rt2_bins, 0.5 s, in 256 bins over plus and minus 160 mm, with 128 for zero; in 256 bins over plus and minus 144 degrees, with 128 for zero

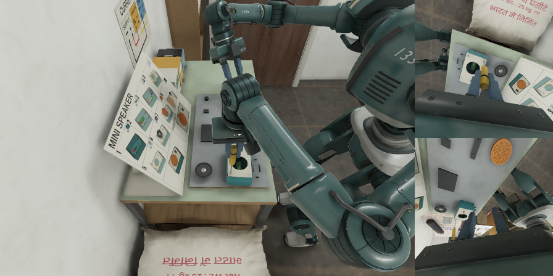R 457 -133 1021, -31 39 -87, -77 -64 -1, 37. L 475 158 998, 0 0 -100, 100 9 0, 16. Base. Camera 517 496 1489, 5 -62 -78, -100 -4 -3

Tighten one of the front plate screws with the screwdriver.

0 128 128 128 128 128 128 170 129 128 126 128 128 79 255 128 128 128
